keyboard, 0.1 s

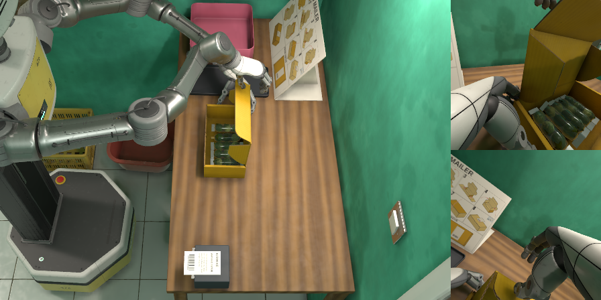R 142 1349 1077, 9 100 0, 100 -9 -3, 46, tips 14 20 134, 25 82 136, 7 82 136, -11 82 132. L 89 1552 1123, -21 71 -67, -95 0 30, 104, tips 9 10 133, 25 -113 135, 7 -113 135, -12 -113 132. Base. Camera 2418, 3 85 52, 100 -4 0

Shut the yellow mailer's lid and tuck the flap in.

R> a7 f5
